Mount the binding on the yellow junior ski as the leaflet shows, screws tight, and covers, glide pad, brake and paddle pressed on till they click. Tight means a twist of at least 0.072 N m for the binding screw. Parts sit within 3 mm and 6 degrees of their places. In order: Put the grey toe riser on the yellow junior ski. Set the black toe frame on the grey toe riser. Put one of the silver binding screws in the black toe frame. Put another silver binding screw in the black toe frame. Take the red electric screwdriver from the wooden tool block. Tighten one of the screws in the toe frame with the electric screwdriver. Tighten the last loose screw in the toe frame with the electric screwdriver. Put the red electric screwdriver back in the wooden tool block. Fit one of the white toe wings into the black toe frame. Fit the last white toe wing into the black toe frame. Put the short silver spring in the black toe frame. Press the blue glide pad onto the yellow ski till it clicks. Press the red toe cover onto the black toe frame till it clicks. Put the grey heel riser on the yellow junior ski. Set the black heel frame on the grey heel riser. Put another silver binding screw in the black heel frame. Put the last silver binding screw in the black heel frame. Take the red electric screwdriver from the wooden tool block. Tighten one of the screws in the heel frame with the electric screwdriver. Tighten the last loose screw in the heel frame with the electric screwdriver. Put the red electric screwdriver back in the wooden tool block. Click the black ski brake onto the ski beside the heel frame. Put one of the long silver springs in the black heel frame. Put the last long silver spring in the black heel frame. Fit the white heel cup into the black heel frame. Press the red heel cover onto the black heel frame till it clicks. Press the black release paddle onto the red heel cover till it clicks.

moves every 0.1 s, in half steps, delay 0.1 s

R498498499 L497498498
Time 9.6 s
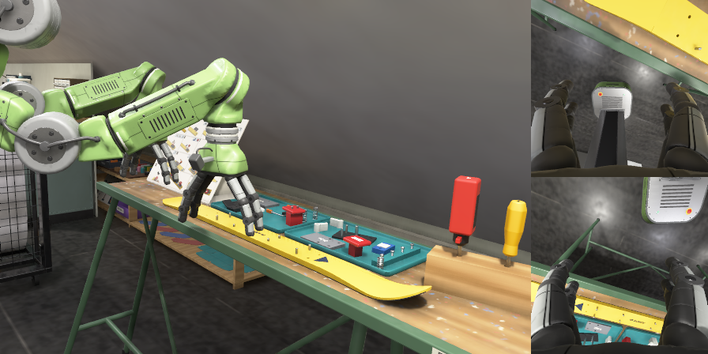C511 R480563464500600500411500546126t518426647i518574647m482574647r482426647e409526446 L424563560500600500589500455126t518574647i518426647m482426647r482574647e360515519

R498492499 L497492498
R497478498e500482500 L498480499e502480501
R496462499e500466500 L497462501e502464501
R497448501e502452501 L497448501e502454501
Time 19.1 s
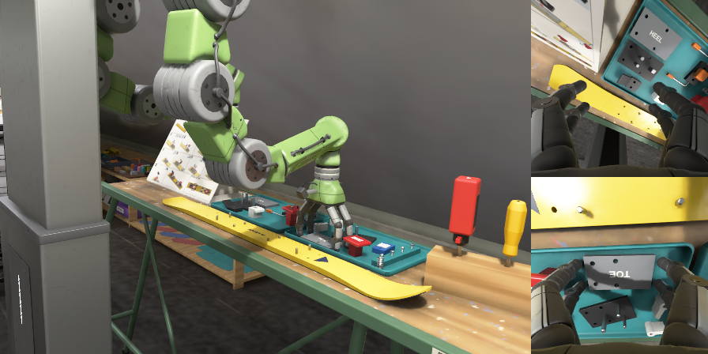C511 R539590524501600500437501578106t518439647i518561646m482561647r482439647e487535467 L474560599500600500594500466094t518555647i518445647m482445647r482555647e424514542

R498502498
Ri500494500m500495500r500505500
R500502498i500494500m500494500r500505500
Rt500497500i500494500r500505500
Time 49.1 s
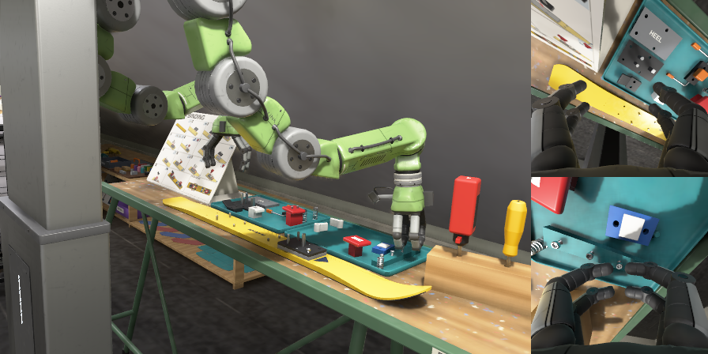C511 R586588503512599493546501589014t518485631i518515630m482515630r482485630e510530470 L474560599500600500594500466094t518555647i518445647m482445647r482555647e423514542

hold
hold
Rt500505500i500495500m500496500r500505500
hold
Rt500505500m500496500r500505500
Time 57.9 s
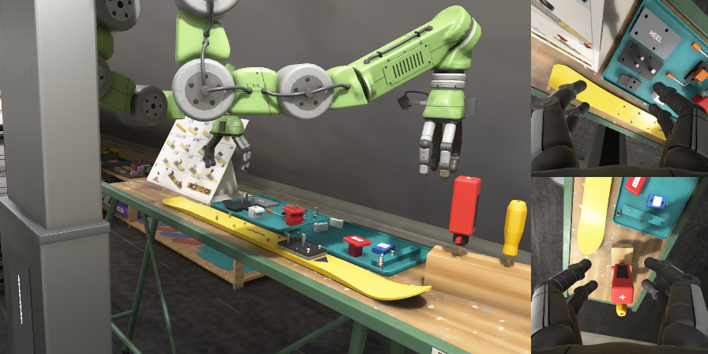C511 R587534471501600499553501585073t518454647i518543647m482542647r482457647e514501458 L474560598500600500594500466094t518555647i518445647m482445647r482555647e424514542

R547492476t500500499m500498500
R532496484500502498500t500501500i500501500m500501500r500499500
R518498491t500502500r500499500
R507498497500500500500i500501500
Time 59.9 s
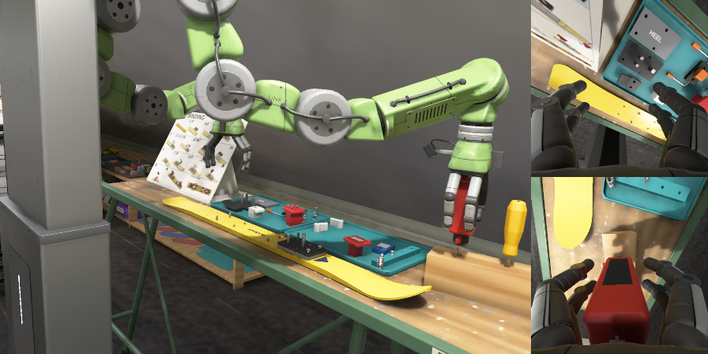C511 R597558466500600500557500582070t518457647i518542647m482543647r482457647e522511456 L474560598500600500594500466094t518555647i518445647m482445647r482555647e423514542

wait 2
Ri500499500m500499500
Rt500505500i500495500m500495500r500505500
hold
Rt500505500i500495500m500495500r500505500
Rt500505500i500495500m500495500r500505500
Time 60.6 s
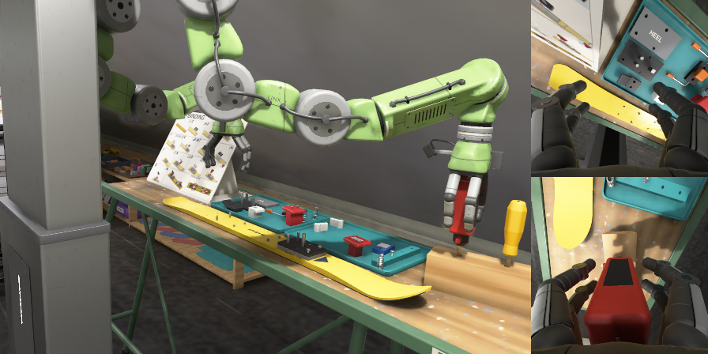C511 R597558466500600500557500582063t518460647i518539647m482540647r482460647e522511456 L474560598500600500594500466094t518555647i518445647m482445647r482555647e423514542

Rt500505500i500495500m500495500r500505500
Rt500505500i500495500m500495500r500505500
Rt500505500i500495500m500495500r500505500
Rt500505500i500495500m500495500r500505500
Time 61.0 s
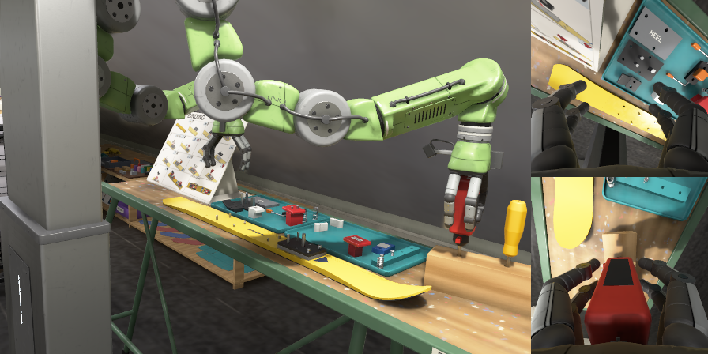C511 R597558466500600500557500582052t518466647i518534647m482534647r482466647e522511456 L474560598500600500594500466094t518555647i518445647m482445647r482555647e423514542

Rt500505500i500495500m500495500r500505500
Rt500505500i500495500m500495500r500506500
Rt500505500i500495500m500495500r500506500
Rt500502500i500495500m500495500r500506500
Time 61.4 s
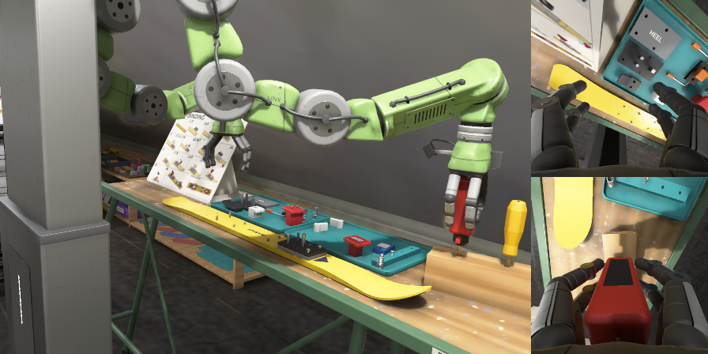C511 R597558466500600500557500582041t518472647i518529647m482529647r482471647e522511456 L474560598500600500594500466094t518555647i518445647m482445647r482555647e423514542

Rt500508498i500488497m500488497r500512497
Rt500522492i500469487m500468487r500531487
Rt500534484i500454474m500453474r500546474
Rt500536482i500451471m500451471r500549470
R498492502
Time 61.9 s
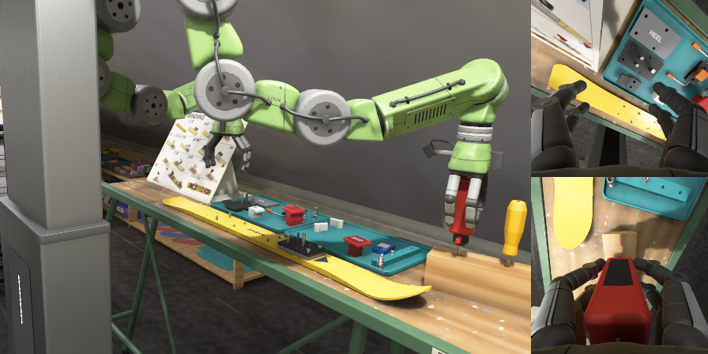C511 R597558466500600500557501582036t519474646i518526646m482526646r482475646e522512456 L474560598500600500594500466094t518555647i518445647m482445647r482555647e423514542

R498486502r500547471
R498480500t500532485i500455476m500455476r500544476
R496478499t500529487i500459479m500459479r500540479
R496474499t500527489i500461482m500461482r500537482
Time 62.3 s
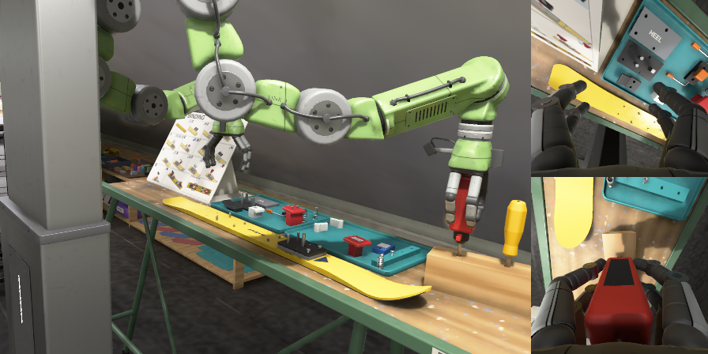C511 R597557466500600500557501582035t519475646i518526646m482526646r482476646e522511456 L474560598500600500594500466094t518555647i518445647m482445647r482555647e423514542

R496470499t499530487i500457478m500457478r500542478
R498454500t499533484i500453474m500453474r500546474
R498436502t500535482i500452471m500451471r500547471
R485420505
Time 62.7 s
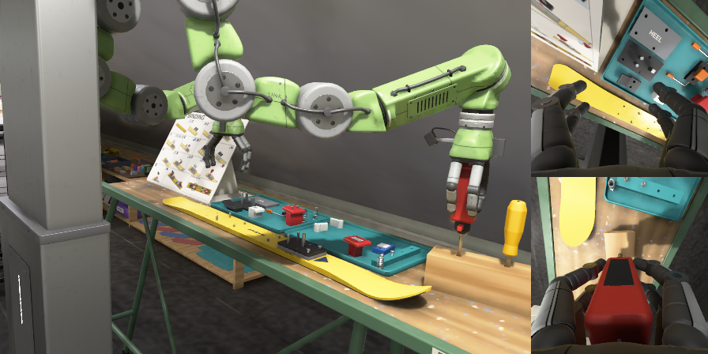C511 R597551466500600500557500582035t518475646i518526646m482526646r482476646e523508456 L474560598500600500594500466094t518555647i518445647m482445647r482555647e423514542

R465410514r500547472
R439430523
R416466533e429468507 Le502502502
R416504533e432496505
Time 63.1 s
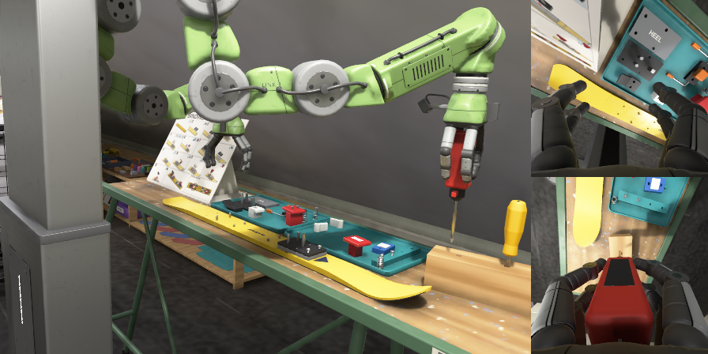C511 R591535468501600500557500582035t519475646i518526646m482526646r482476646e518499457 L474560598500600500594500466094t518555647i518445647m482445647r482555647e423514542

R436522525e449514503
R463534515e469524502
R482532509
R491524502
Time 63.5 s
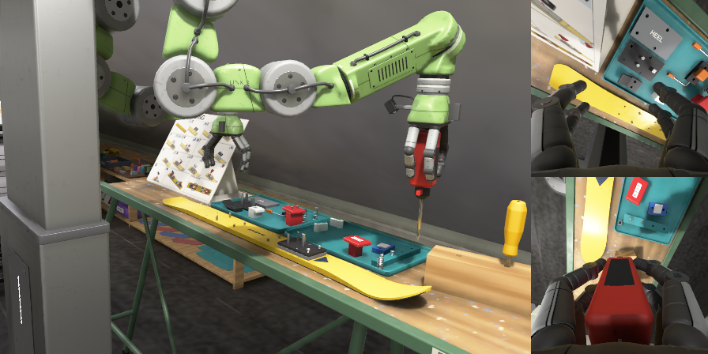C511 R578538473501600500557500582035t519475646i518526646m482526646r482476646e506501458 L473560599500600500594500466094t518555647i518445647m482445647r482555647e424515542

hold
hold
hold
R496496499
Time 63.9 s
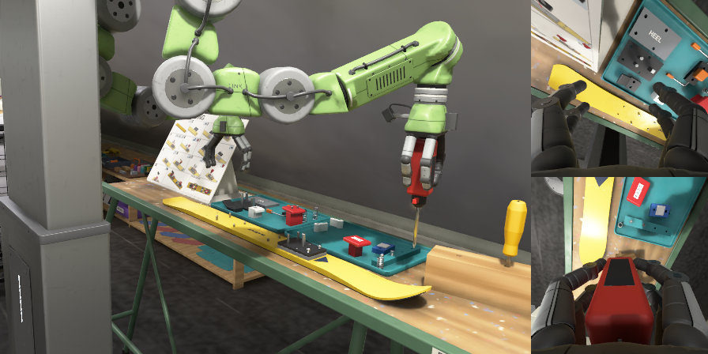C511 R577542474500600500557500582035t519475646i518526646m482526646r482476646e505503458 L474560598500600500594500466094t518555647i518445647m482445647r482555647e424515542

hold
R498492500e502494500 L498494500e502490500
R498484500e502486500 L498486500e500480500
R498476500e502478500 L498478500e502476500
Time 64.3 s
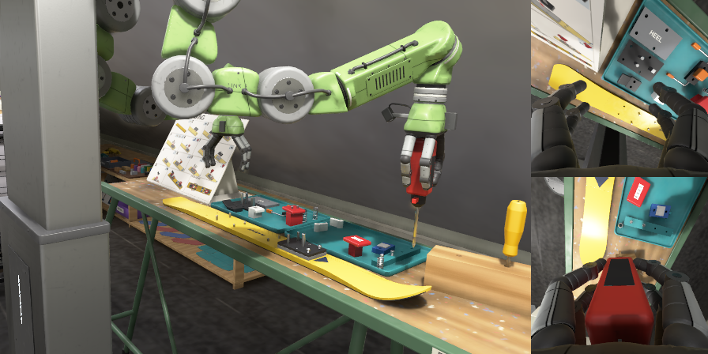C511 R577541474500600500557500582035t519475646i518526646m482526646r482476646e506502458 L474560598500600500594500466094t518555647i518445647m482445647r482555647e424514542

R496480499 L496482499e502484502
R496488499
hold
hold
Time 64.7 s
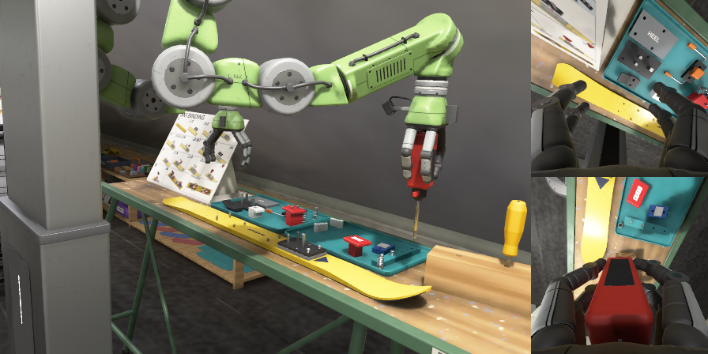C511 R577538474500600500557500582035t519475646i518526646m482526646r482476646e505499458 L474557598500600500594500466094t518555647i518445647m482445647r482555647e424511542

hold
B499498500
B496494500
B494491500
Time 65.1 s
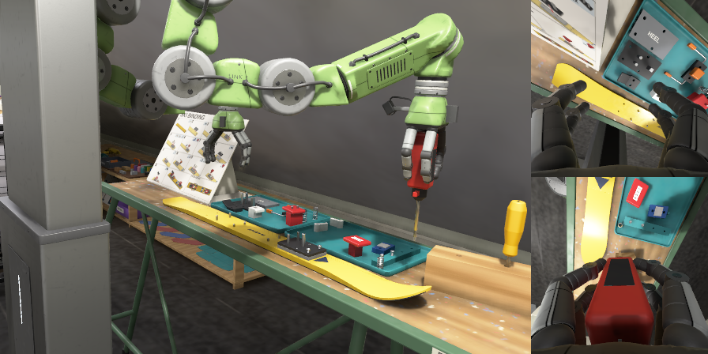C511 R577538474500600500557501582035t519475646i518526646m482526646r482476646e506499457 L474557598500600500594500466094t518555647i518445647m482445647r482555647e424511542

hold
hold
hold
hold
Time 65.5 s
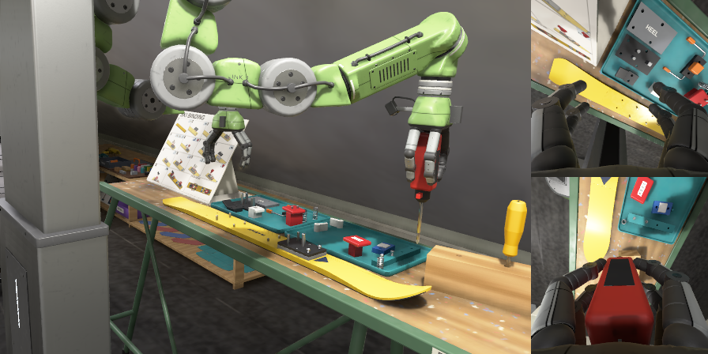C511 R578538470500600500557500582035t519475646i518526646m482526646r482476646e506499455 L474556594500600500594500466094t518555647i518445647m482445647r482555647e424511539

hold
hold
hold
hold
